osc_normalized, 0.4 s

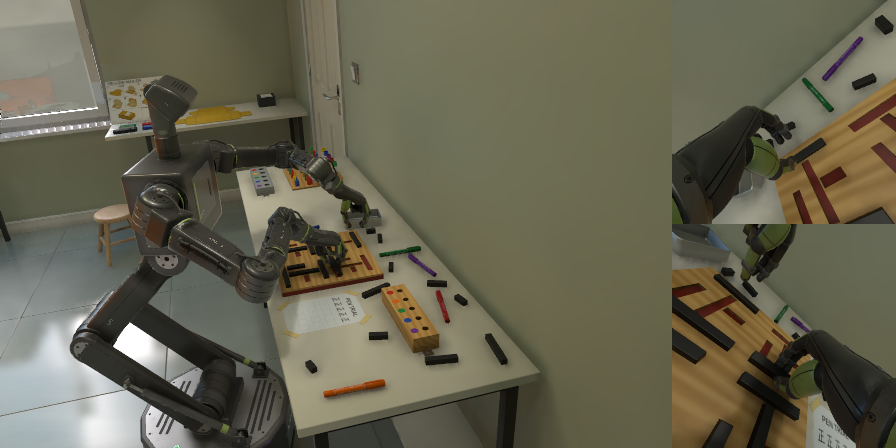R 456 17 39, 22 3 -98, 91 36 21, 10, tips 14 34 125, 23 59 125, 6 58 125, -10 43 56, -22 42 51. L 519 192 83, -1 0 -100, -97 -23 1, 26, tips 15 -26 125, 24 -68 126, 7 -67 125, -10 -40 66, -21 -39 59. Base. Camera 606 -1416 832, -9 90 -42, 100 6 -7

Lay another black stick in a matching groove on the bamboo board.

[-0.007, -0.018, -0.022, -0.012, 0.173, -0.009, 1.00, 0.000, 0.000, 0.000, 0.002, 0.010, 0.007, 0.000, 0.000, 0.000, 0.000, 0.000, 0.000, 0.000, 0.000, 0.000, 0.000, -0.002, 0.000, 0.000, 0.000, 0.000, 0.45, 0.000, 0.000, 0.000, 0.000, 0.000, 0.000, 0.000, 0.000, 0.000, 0.000, 0.000, 0.000, 0.000, 0.000, 0.000, 0.000, 0.000, 0.000]
